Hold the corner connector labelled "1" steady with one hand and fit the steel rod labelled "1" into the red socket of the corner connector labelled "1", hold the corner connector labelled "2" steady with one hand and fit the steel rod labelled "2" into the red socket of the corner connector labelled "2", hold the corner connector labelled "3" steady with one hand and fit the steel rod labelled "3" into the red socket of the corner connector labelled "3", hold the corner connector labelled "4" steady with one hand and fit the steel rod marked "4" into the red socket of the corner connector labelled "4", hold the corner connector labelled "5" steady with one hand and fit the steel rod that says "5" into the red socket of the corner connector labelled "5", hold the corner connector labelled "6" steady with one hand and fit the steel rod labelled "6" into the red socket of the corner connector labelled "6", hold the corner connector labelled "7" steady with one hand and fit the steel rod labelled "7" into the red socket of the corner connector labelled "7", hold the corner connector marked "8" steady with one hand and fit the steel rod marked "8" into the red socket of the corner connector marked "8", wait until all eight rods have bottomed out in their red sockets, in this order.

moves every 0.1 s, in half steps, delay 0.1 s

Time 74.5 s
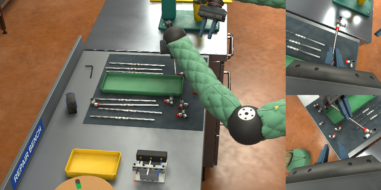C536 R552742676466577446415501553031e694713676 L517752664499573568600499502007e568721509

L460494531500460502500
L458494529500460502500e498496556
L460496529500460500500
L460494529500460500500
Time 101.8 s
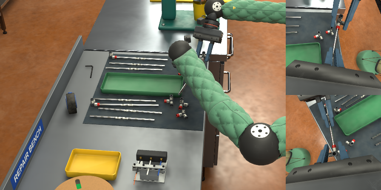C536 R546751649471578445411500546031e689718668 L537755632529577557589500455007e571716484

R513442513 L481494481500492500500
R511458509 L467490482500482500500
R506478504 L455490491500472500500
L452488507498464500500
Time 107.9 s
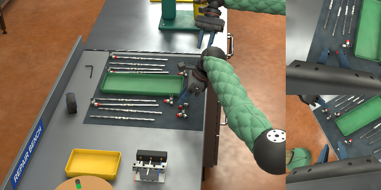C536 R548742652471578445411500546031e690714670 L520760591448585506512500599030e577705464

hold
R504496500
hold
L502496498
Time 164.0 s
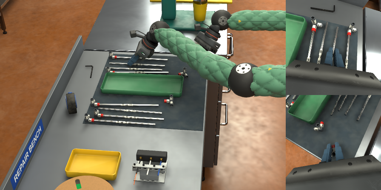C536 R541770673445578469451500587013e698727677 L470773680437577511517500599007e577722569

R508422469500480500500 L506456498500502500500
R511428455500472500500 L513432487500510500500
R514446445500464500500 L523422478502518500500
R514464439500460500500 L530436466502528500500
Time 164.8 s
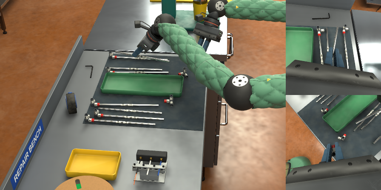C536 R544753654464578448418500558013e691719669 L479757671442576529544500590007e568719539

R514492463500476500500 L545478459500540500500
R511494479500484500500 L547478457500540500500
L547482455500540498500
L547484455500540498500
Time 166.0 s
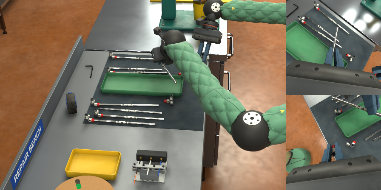C536 R545753647472578444410500544013e688719666 L505750645481577561595500530007e568715495

L549498451500542498500
L549498449500540498500
L549502451500540498500
L549500451502542500500
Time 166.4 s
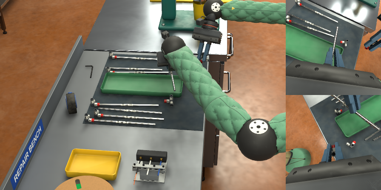C536 R545753647472578444410500545013e688719666 L516751634501577564600499499007e571714483

L549502449500542500500
L549502449500540500500
L549500457500538500500
L548500475500534500500
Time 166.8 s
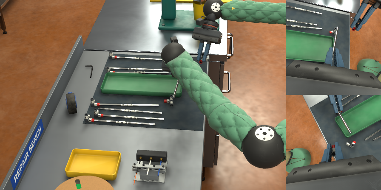C536 R545753647472578444410500545013e688719666 L525752624519577561596500471007e573713476

L546500493500526500500
L535500512500516498500
L523496519e492510531
L515496517
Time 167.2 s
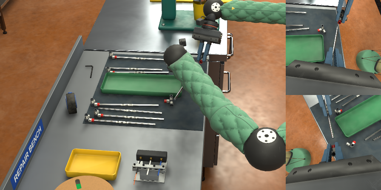C536 R545753648472578444410500545013e688719666 L532752622528576558590500456007e573714477

hold
L504494502500500502500
hold
hold
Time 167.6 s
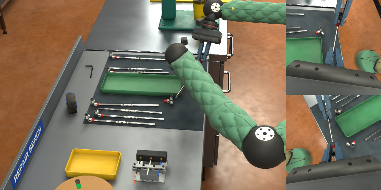C536 R545753647472578444410500545013e688719666 L534752625529576558590499456007e572714478

hold
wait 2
L504498502
L506500506
L509500509
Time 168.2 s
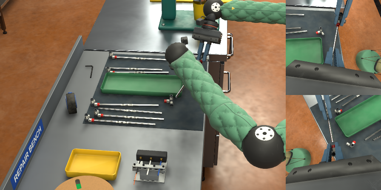C536 R545753647472578444410500545013e688718666 L534753625529577558590500456007e572714479

L509498509
L509496509
L509494509
L509494511
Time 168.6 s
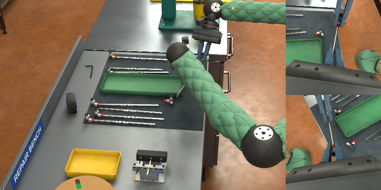C536 R545753648472578444410500545013e688718666 L535753627529577557590500456007e572714480

L509496511
L509496511
L511498513
L511498515
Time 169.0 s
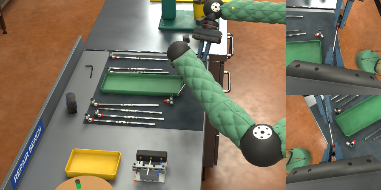C536 R545753648472578444411500545013e688718666 L536753629529577557590500456007e572715481

L511498515
L509496511
hold
hold
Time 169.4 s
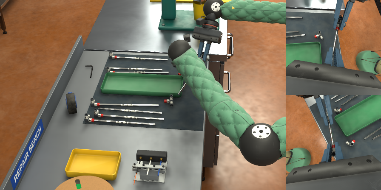C536 R546753649472578444411500545013e688718666 L536753631529577557590500456007e571715483

L508496505
hold
L506498502502500498514
L502498496502502498513
L499500490
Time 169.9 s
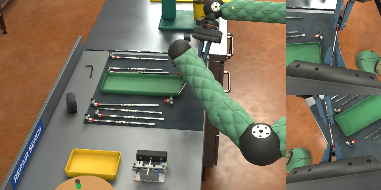C536 R545753647472578444410500544013e688718666 L537754631529577557589499455021e571716483

L497506486
L499510490
L502506496
L502502500
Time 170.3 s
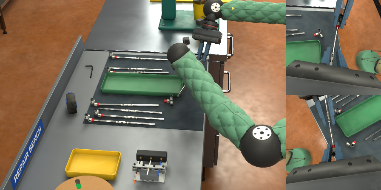C536 R545753647472578444410500545013e688718666 L536756629530576557589499455020e572716481

hold
L502498500500500502480
hold
hold
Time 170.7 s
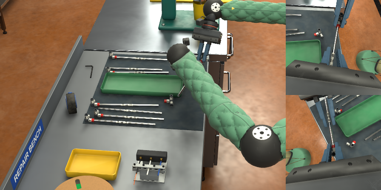C536 R545753647472578444410500545013e688718666 L536756629529577557589500455007e572716481

hold
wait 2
L506494506
L511494515
L516492525500500500500
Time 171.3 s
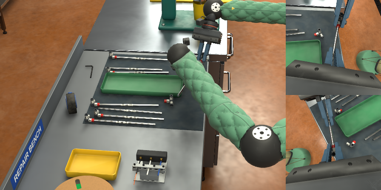C536 R545753648472578444411500545013e688718666 L536756629529577557589500455007e572716481

L520492529
L520492529
L520494527
L520494525
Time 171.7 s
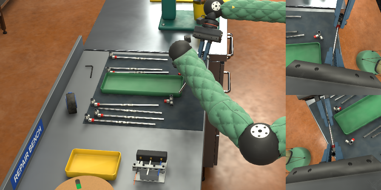C536 R546753650473579445411500545013e688718667 L537755632528578556590500456007e571716484

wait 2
L515496517
hold
L513496511
L506496500
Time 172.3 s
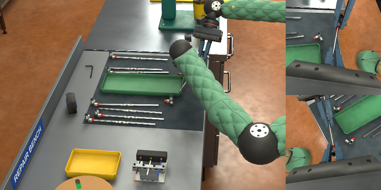C536 R546753650473579445411500545013e689718667 L537755633528578556590500456007e571717485

L501496488
L497496482
L497494482
hold
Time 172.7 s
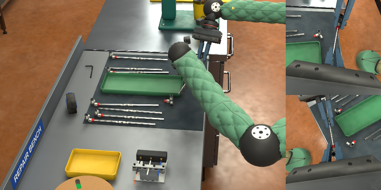C536 R545753647472578444410500545013e688718666 L536756630529577557589500455007e571716483

hold
hold
hold
L502494498
R506494502500500500518 L504494502
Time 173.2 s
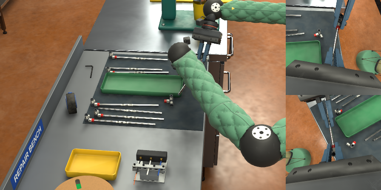C536 R545753647472578444410500544013e688718666 L536756630529577557589500455007e572716482

hold
hold
R504496500
hold
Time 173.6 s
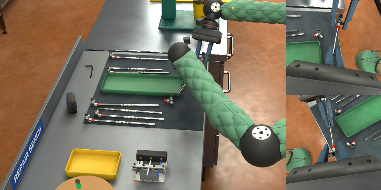C536 R545753647472578444410500544031e688718666 L536756630529577557589499455007e572716482

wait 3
R506492500
R508478503
R515460509500504502497 L502494498
R529446514500510502500 L491494491500496500500
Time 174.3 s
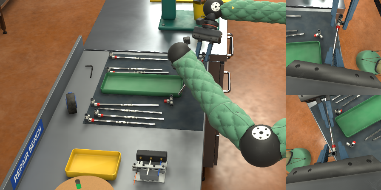C536 R546751648472578444411500545031e689717668 L536756630529577557589499455007e572716482

R545444517500520500500 L481492483500490500500
R561460512500530500500e560528564 L467490488500482500500
R573480505500536500500 L456488501500472500500
R576498503498538500500 L453488521498464500500
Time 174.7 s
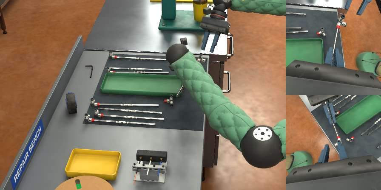C536 R553742651465578448417500556028e699719680 L532755628526577559592499461007e572715480

R574504501498538500500 L454488535498460500500
R574510501498540500500 L459488545500460502500
R574510499500538500500 L459486543500460502500e489506547
R576512501500538500500 L459486541500460500500e487504553
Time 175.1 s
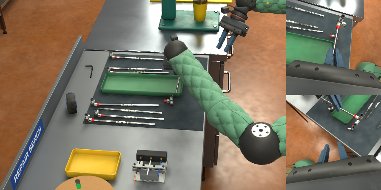C536 R570744651450578462439500579028e722727698 L521753635507577563599499490007e570715486

R576512501500538500500 L459486541500460500500
R572514503498538500500 L459490543498460502500
R564514502498534498500 L461490543498460502500
R548510501500524498500 L459492541500460500500
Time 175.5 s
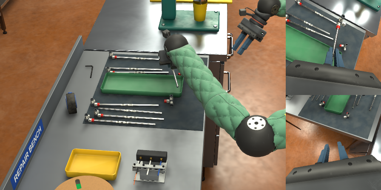C536 R584747652441577476462500593028e736730706 L512752644490577562598499518007e569715494

R530506500500514500500 L459494541500460500500
R514502499 L458498539498460502500
L461498541498460502500
L461500541500460500500
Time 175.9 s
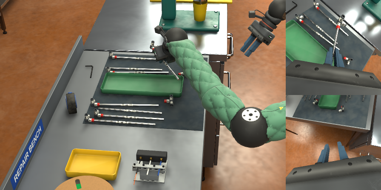C536 R589749652440578482471500596028e739731707 L503752652473578557590499545007e567716506

R504496500 L461502541500460500500
L460502539498460502500
L460504539498460502500
L462506539498460502500
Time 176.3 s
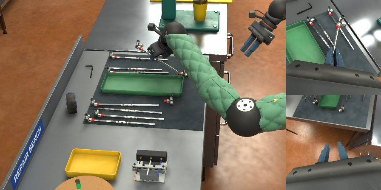C536 R590749652440578482471500596028e739730707 L494753661458578547573499568007e567718520

L462508537500460500500
L464510536500460500500e509504606
L464512534498460500500
L464510536498460502500
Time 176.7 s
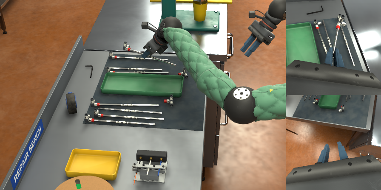C536 R590749652440578482471500596028e739730707 L485757668448579533552498586007e568718537

L464512536498460502500
L466518534498462502500
L470522534498464500500
L477536524498472500500
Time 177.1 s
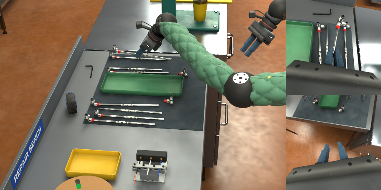C536 R590749652440578482471500596028e738730707 L477761676441579517527499596007e572718557

L487550517500482502500
L496550504500490502500
L502538500
R502494498 L504518498
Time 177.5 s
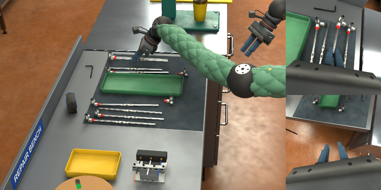C536 R590749652440578482471500596028e738730707 L474771679439578509515500599007e576721565

L506504500
hold
R504498500 L504496500500500500514
L504496500500500500510
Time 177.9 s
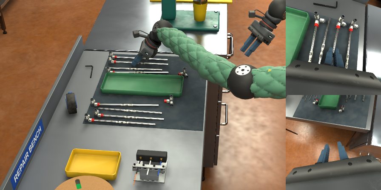C536 R590748652440578482471500596028e738730707 L474773679439578509515500599007e576722566

hold
hold
hold
hold
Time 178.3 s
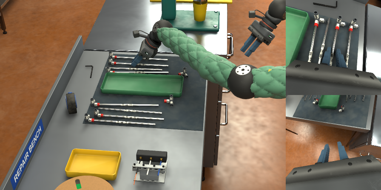C536 R590749652440578482471500596028e738730707 L474773679439579509515500599017e576722566

hold
hold
R502498500
hold
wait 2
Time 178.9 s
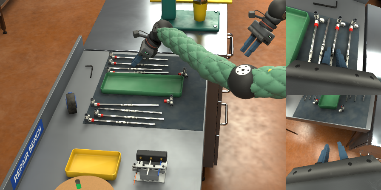C536 R589749652440578482471500596028e738730707 L474773679439579509515500599017e576722566

R504496500 L504476498
L506454494500502500504
L511432483500510500500
L518428469500518498500
L525438450498526498500
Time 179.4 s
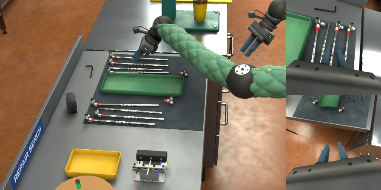C536 R589749652440578482471500596028e738730707 L475764677439579512519500598021e572718557

R502496498 L534456440498534498500
L540470433498538498500
L540474433498540498500
L542478433498540496500
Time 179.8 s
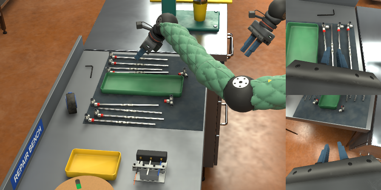C536 R589749652440578482471500596028e738730707 L482756665444579525542501591021e567717534

R504496502 L540484433498540496500
L542486431498540496500
L542492431498540496500
L542498431498540496500
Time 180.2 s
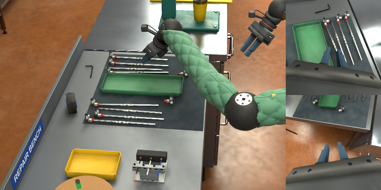C536 R589749652440578482471500596028e739730707 L489753653453581536562502578021e566716517

L542502431498540498500
L542504431498540498500
R504498500 L542506431498540496500
L543510429498540496500
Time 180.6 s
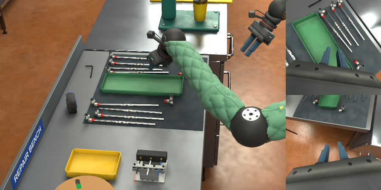C536 R589749652440578482471500596028e739730707 L497754637467582547583502555021e569714494

L543512429498540496500e512490439
R502496500 L543514429498540496500
L541512429498540498500
L542516431498538498500
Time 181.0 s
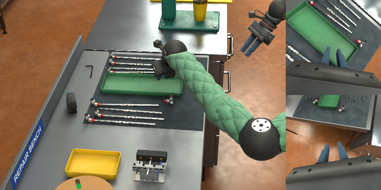C536 R589749652440578482471500596028e739731707 L505757625481583552594501533021e571711482

L538516435498536496500
L529512452500526496500
L518506473500516498500
L509500487
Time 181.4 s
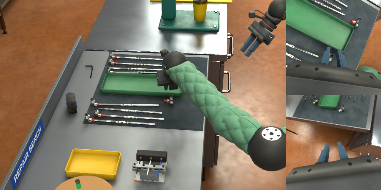C536 R589749652440578482471500596028e739731707 L512760613494584554599500510021e574709471

hold
hold
hold
L504514498500502500500
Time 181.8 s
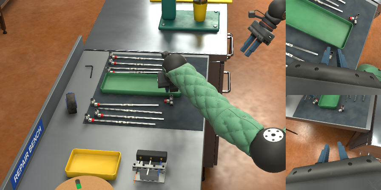C536 R589749652440578482471500596028e739731707 L513761611496584554600500507021e575709469

L502530496498502500500
L502538498498502500500
L500530500
L502518500
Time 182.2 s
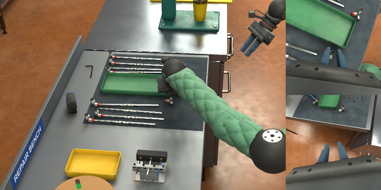C536 R589749652440578482471500596028e739731707 L512768611497585553600499506021e575711470

hold
R504496498
L502494498500500502479
hold
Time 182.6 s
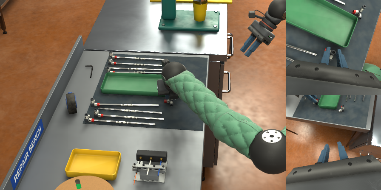C536 R589749652440578482471500596028e739731707 L512769611497585553600500506021e575711470

L502496500500500500500
hold
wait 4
L504494500
L504478500
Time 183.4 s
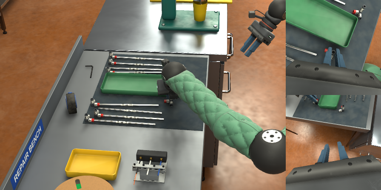C536 R589749652440578482471500596028e739731707 L512769611497585553600500506012e575711470

L508460501500498500500
L525442510500492500500
L544438523500486500500
L567452538500478500500
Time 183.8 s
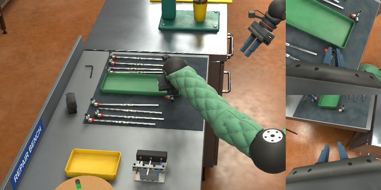C536 R589749652440578482471500596028e739731707 L514763612496585553600500508012e575709469

L583474547500470500500
L587498548500468500500e490508529
R502498500 L581510545500472500500
L560524532500480500500
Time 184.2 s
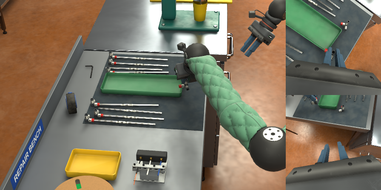C536 R589749652440578482471500596028e739731707 L531757622484585551595500530012e574709472

L539536519500486500500
L520542507
L510540501
L504528500
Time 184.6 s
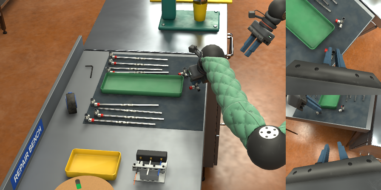C536 R589749652440578482471500596028e738731707 L538765625480585549593500538012e574712474

L502514500
L502504500
L504500500500498500514
L504498500500498500509
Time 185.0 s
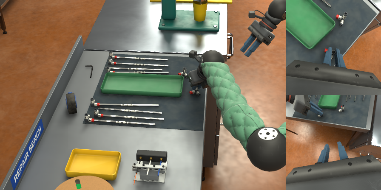C536 R590749652440578482471500596028e739731707 L538769625480585549593500538012e574712474

L504498500500500500500
hold
hold
hold
